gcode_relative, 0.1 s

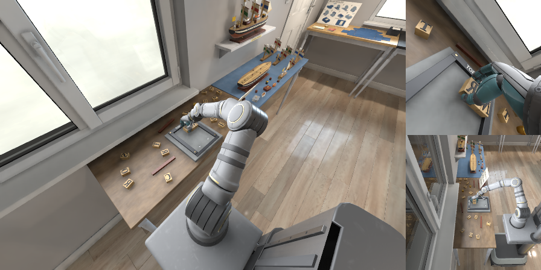R 462 -288 49, 1 1 -100, 100 0 1, 34, tips 13 16 104, 18 62 105, 3 63 105. Base. Head -48 50. Camera -9 100 698, 43 -48 -76, -75 -67 0

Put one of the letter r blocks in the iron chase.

G91 G1 X-0.2 Y-0.8 Z-2.2 A0.0 B0.0 C0.0 S18.4
M100 (thumb) -0.4 -1.1 0.5
M100 (index) 0.4 1.1 0.0
M100 (middle) -0.2 1.7 0.6
